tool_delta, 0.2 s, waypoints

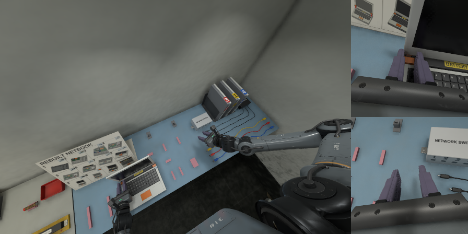R 181 765 254, -48 74 47, 71 1 70, 38. L -341 854 -35, -41 48 78, 89 0 46, 23. Base. Camera 900, 0 89 46, 100 0 0

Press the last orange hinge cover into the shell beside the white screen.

R500501499 L493500504500498501477 B500500500
